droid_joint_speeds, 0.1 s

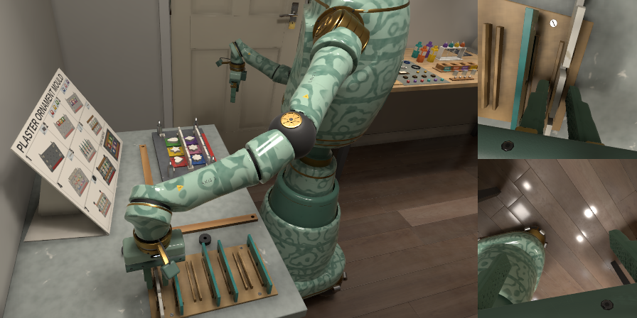R joints 7 5 22 102 134 135 109, 355 -384 -9, 0 0 -100, 0 -100 0, 110. L joints 35 65 -38 47 102 -86 -67, 375 668 38, -1 0 -100, 90 43 -1, 21. Torso joints 376. Base. Camera 201 1098 679, 6 -82 -58, -99 -13 8

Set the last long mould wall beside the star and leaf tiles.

[-0.01, 0.00, 0.00, 0.01, 0.00, 0.00, 0.00, 0.00, 0.01, -0.01, 0.01, -0.04, 0.01, -0.01, -0.03, 1.00, 0.000, 0.000, 0.000, 0.00]
